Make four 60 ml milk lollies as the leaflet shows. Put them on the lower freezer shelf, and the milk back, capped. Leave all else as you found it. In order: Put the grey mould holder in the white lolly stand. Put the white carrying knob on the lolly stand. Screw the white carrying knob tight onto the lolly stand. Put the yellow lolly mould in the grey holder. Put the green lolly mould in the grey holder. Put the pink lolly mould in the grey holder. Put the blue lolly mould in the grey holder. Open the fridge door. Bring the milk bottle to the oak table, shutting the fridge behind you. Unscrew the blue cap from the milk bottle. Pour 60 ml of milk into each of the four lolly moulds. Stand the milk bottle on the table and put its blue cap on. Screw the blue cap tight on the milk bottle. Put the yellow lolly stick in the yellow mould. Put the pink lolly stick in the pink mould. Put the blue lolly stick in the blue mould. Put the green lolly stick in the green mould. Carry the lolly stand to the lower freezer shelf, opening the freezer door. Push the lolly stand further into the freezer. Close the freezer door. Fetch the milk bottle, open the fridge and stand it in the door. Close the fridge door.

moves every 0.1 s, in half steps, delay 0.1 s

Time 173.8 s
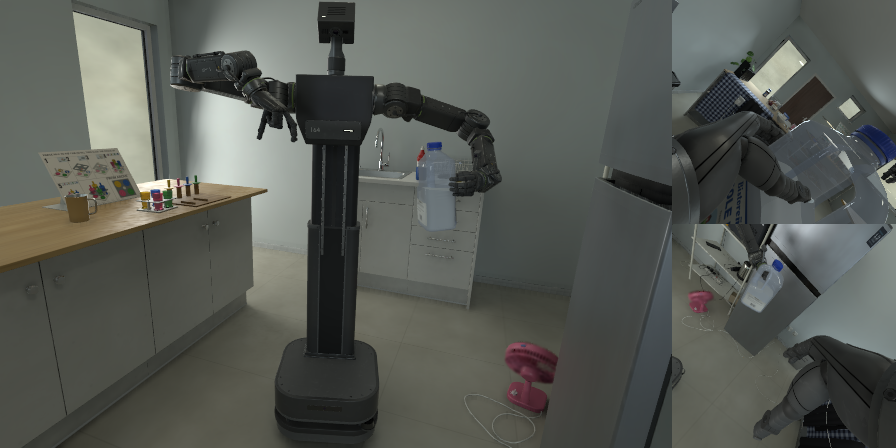C515 R461513509500600500595500468081t512489603i520589604m505589605r491534556l482532550e385470566 L580539516401499486486499599062t513501605i516427606m502426605r488426602l475426592e627502608

B499497493
B501497493
B503493484
Ll498500500 B505488472
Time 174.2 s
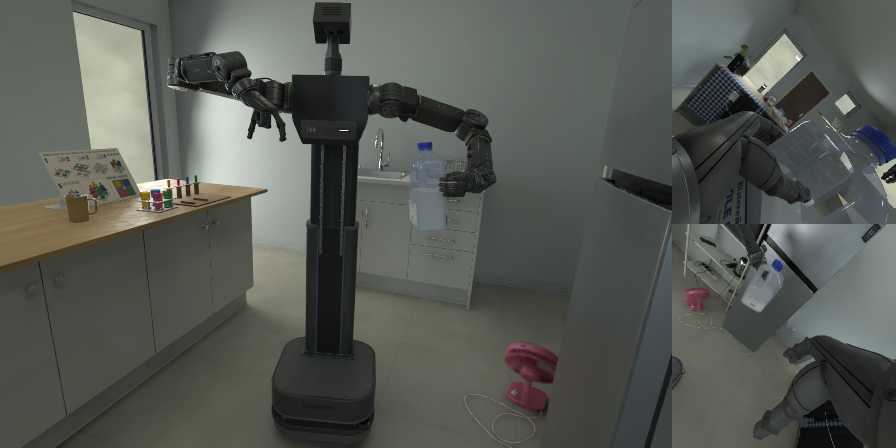C515 R456513511500600500594500465081t512489603i520589604m505589605r491534556l482532550e381470571 L575539514401499490490499599062t513501605i516427606m502427605r488426602l474426592e624502604

B507484461
B508480451
B509476443
B510473436
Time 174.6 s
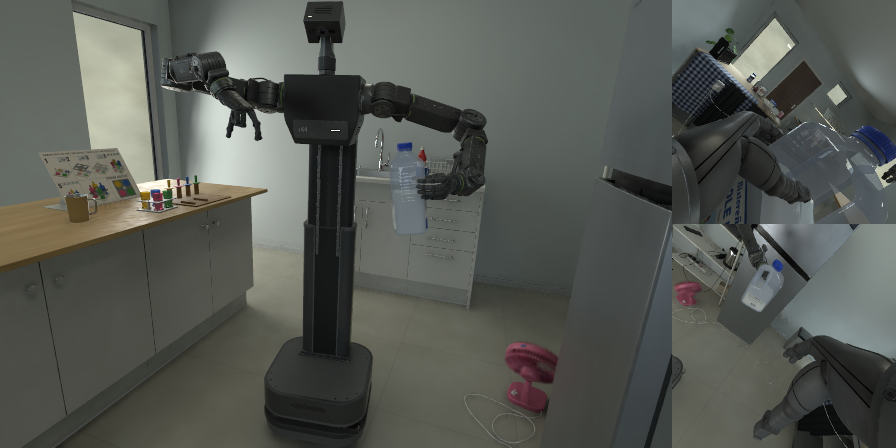C515 R436513515500600500589500454081t512489603i520589604m505589605r491534556l482532550e369470583 L555539504400499501501499600062t513501605i516427606m502426605r488426602l474425592e614502588

B511471431
B511470427
B511468424
B512467422
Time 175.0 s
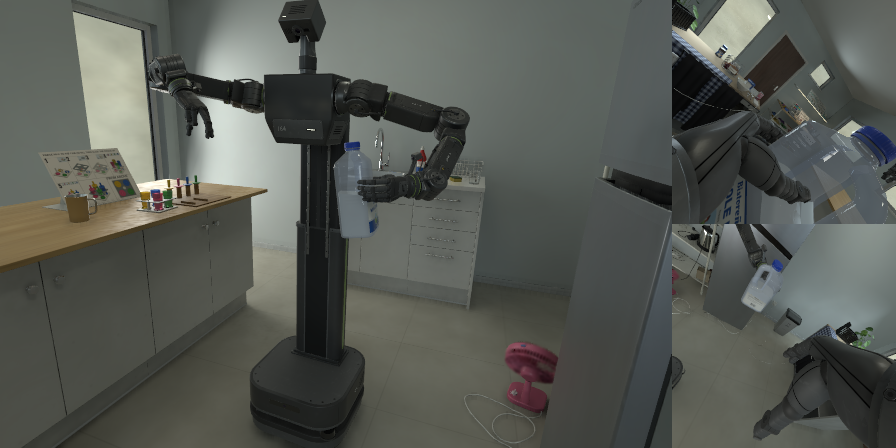C515 R402513527500600500577500437081t512489603i520589604m505589605r491534556l482532550e350470608 L516539492402499522522499598062t513501605i516427606m502426605r488426602l474425592e591502562

B512468423
B511469426
B510470430
B510473435
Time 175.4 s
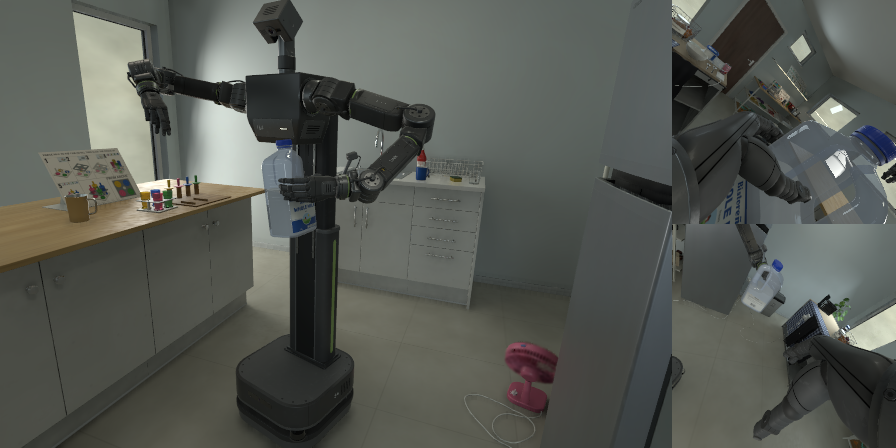C515 R363513553500600500558500419081t512489603i520589604m505589605r491534556l482532550e334470649 L464539489412499547547499588062t513501605i516427606m502426605r488425602l474425592e552502536

B509476442
B508479450
L504494502503498501500l500500499 B507483459
B505488469
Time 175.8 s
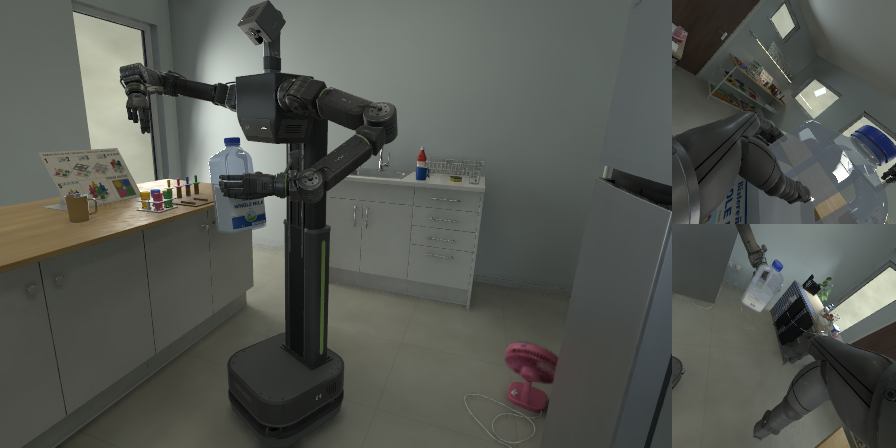C515 R344513573500600500545500411081t512489603i520589604m505589605r491534556l482532550e330470668 L434539495420499560560499580062t513501605i516427606m502426605r488426602l474425592e532502528

L504494502503500501500 B503492480
B502496491
B502499494
L504496500 B505499487
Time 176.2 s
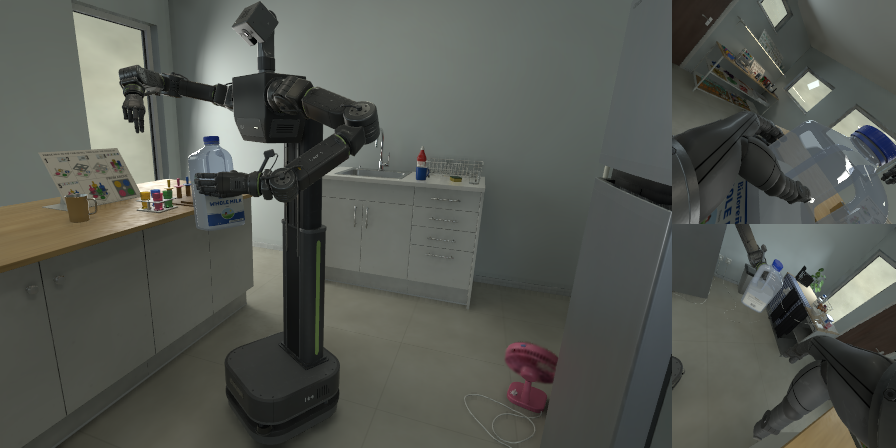C515 R337513583500600500539500408081t512489603i520589604m505589605r491534556l482532550e330470678 L421538498424499565565500576062t513501605i516427606m502426605r488426602l475426592e521502524

B510496476
B515494465
B519493455
B523491446
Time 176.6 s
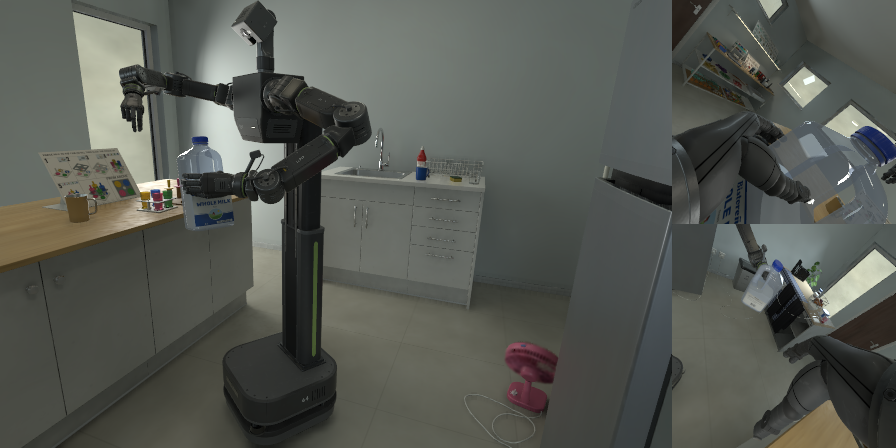C515 R332513588500600500533500406081t512489603i520589604m505589605r491534556l482532550e329470684 L410539498428499570570499572062t513501605i516427606m502426605r488426602l475426592e510502518

B526489439
B528488433
B529488428
B531487424
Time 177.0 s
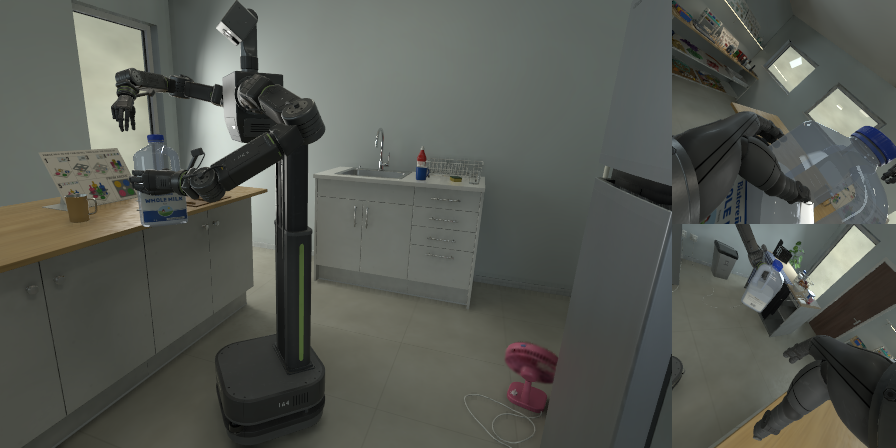C515 R311513612500600500512500401081t512489603i520589604m505589605r491534556l482532550e331470708 L369539507445499583583499555062t513501605i516427606m502426605r488426602l475425592e467502504

B532487422
B532487423
B531487425
B529487428
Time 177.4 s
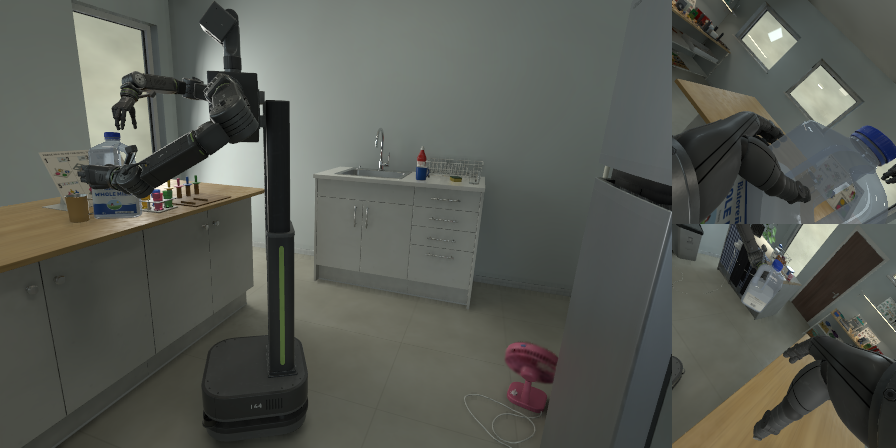C515 R298513637500600500491500400081t512489603i520589604m505589605r491534556l482532550e336470725 L332539523463499593593499537062t513501605i516427606m502426605r488426602l475425592e433502500

B527488433
B525489439
B522491447
B518493456
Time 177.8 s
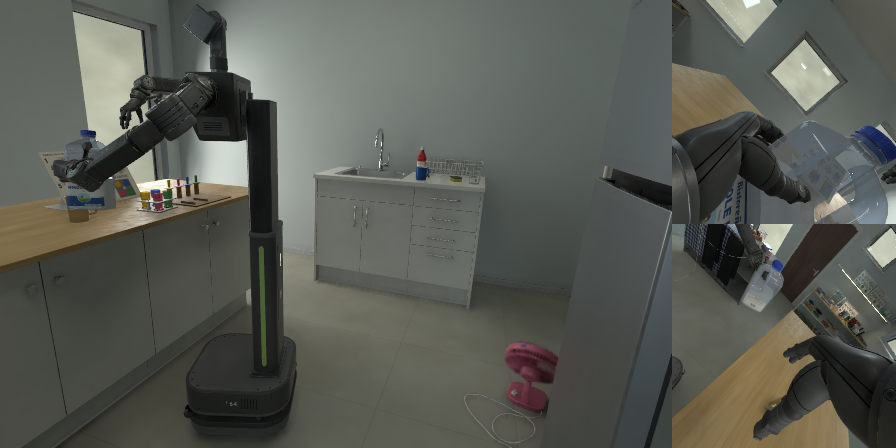C515 R290513666500600500471500404081t512489603i520589604m505589605r491534556l482532550e346470744 L300539547483499599599500517062t513501605i516427606m502426605r488425602l474425592e394502503

B514495466
B510497477
B505498488
hold
